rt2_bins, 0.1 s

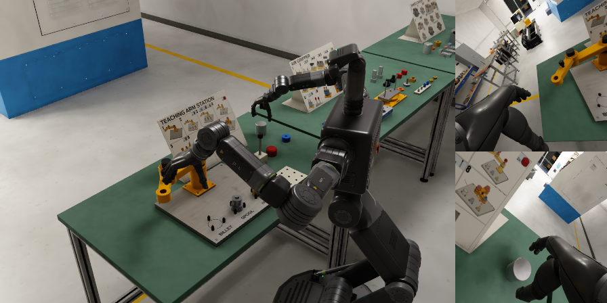R 507 -490 106, 0 0 -100, 95 -30 0, 81, tips 15 -1 124, 24 95 126, 6 94 125, -10 40 66, -21 39 59. L 401 477 383, 0 0 -100, -100 1 0, 96, tips 15 12 123, 21 -106 124, 4 -106 125, -13 -107 122, -28 -104 102. Base. Camera -205 1503 1234, 35 -77 -53, -92 -40 -3

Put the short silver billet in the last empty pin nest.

0 128 127 125 127 128 127 41 128 128 128 128 128 128 128 128 128 128 128 128 128 128 128 128 128 128 128 128 128 0 128 128 128 128 128 128 128 128 128 128 128 128 128 128 128 128 128 128
